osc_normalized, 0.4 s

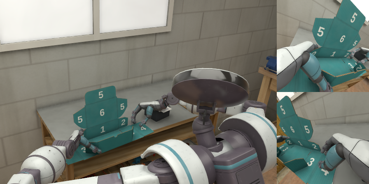R 774 -148 858, -19 68 -71, 96 27 1, 35, tips 21 30 153, 30 85 154, 6 85 154. L 732 164 850, 1 -82 -57, -100 1 -3, 119, tips 21 25 146, 29 -139 147, 7 -131 154. Base. Camera -423 693 1784, 73 -51 -45, -55 -83 5

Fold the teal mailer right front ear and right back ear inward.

[0.024, 0.227, 0.004, 0.010, -0.007, 0.146, 0.42, 0.000, 0.000, 0.000, 0.000, 0.000, 0.000, 0.000, 0.000, 0.000, 0.000, 0.000, 0.000, 0.000, 0.000, 0.000, -1.00, 0.000, 0.000, 0.000, 0.000, 0.000, 0.000, 0.000, 0.000, 0.000, 0.000, 0.000, 0.000]
